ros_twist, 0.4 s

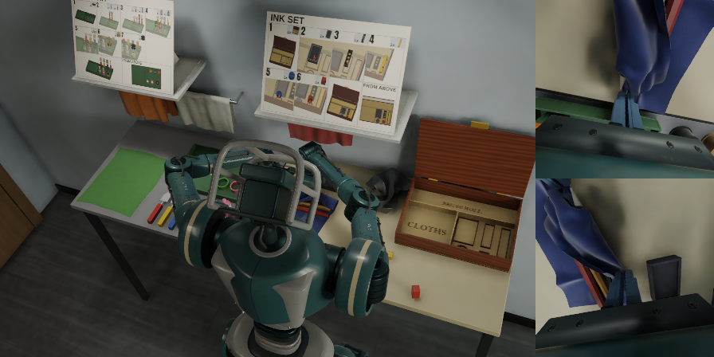R 525 102 41, 5 0 -100, 100 -6 5, 6. L 483 255 17, -1 0 -100, -100 0 1, 2. Base. Camera -568 -419 1512, 56 36 -75, 39 -91 -15

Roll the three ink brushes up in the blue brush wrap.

right_twist: {linear: {x: 0.041, y: 0.009, z: 0.004}, angular: {x: -0.01, y: -0.38, z: 0.00}}
right_gripper: {position: 0.005}
left_twist: {linear: {x: 0.000, y: 0.000, z: 0.000}, angular: {x: 0.00, y: 0.00, z: 0.00}}
left_gripper: {position: 0.004}
cmd_vel: {linear: {x: 0.000, y: 0.000}, angular: {z: 0.000}}
